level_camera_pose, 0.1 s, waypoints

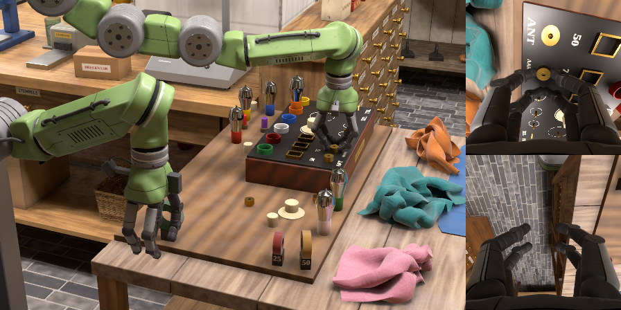R -135 669 1074, 0 100 0, 38 0 93, 40, tips 18 -28 146, 18 28 146, -18 28 146, -18 -28 146. L 237 720 1582, 1 100 7, -98 0 22, 15, tips 18 15 146, 18 -16 146, -18 -5 146, -18 5 146. Base. Camera 821, 0 43 90, 100 0 0
R466667519500600500538500593040t500500500i500500500m500500500r500500500 L559680645501600507402500522015t500500500i500500500m500500500r500500500 B500500500

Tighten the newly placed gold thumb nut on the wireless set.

R466667518500600500538500593040 L561680645505600505427500568000t500482492i500525488m500525485r500475485
